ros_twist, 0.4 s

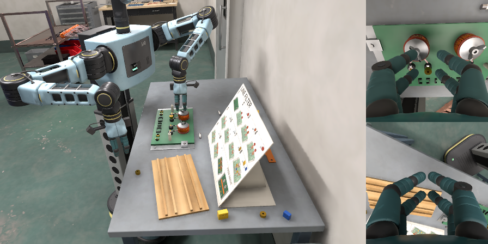R 300 -400 151, 0 0 -100, -81 59 0, 3, tips 19 -9 131, 19 9 131, -19 9 131, -19 -10 131. L 290 63 98, 0 -1 -100, 45 -90 0, 30, tips 19 23 131, 19 -23 132, -19 -23 131, -19 23 131. Base. Camera 882 -922 713, -44 73 -53, 87 48 -6

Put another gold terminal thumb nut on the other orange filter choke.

right_twist: {linear: {x: 0.000, y: 0.000, z: 0.000}, angular: {x: 0.00, y: 0.00, z: 0.00}}
right_gripper: {position: 0.003}
right_thumb: {thumb_x: 0.000, thumb_y: 0.000, thumb_z: 0.000}
right_index: {index_x: 0.000, index_y: 0.000, index_z: 0.000}
right_middle: {middle_x: 0.000, middle_y: 0.000, middle_z: 0.000}
right_ring: {ring_x: 0.000, ring_y: 0.000, ring_z: 0.000}
left_twist: {linear: {x: 0.257, y: 0.125, z: -0.011}, angular: {x: 0.01, y: 0.00, z: 1.15}}
left_gripper: {position: 0.029}
left_thumb: {thumb_x: 0.000, thumb_y: 0.000, thumb_z: 0.000}
left_index: {index_x: 0.000, index_y: 0.000, index_z: 0.000}
left_middle: {middle_x: 0.000, middle_y: 0.000, middle_z: 0.000}
left_ring: {ring_x: 0.000, ring_y: 0.000, ring_z: 0.000}
cmd_vel: {linear: {x: 0.000, y: 0.000}, angular: {z: 0.000}}
